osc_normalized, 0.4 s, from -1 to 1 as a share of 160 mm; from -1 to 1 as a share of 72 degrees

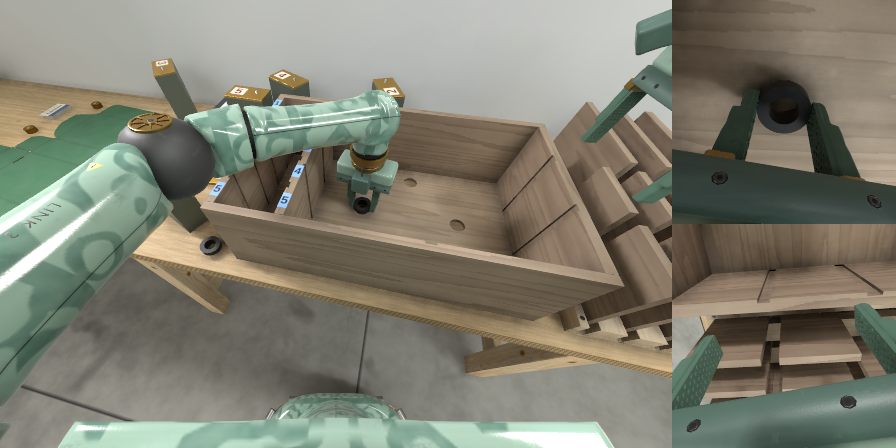R 451 -381 237, 0 1 -100, 100 -6 0, 110. L 557 -61 26, 0 -1 -100, -38 -93 1, 40. Base. Head 0 54. Camera 195 0 450, 58 0 -81, 0 -100 0

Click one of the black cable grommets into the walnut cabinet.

[0.000, 0.000, 0.000, 0.000, 0.000, 0.000, -1.00, 0.000, -0.002, -0.083, 0.000, 0.000, 0.000, 0.44, 0.000, 0.000, 0.000, 0.000, 0.000]
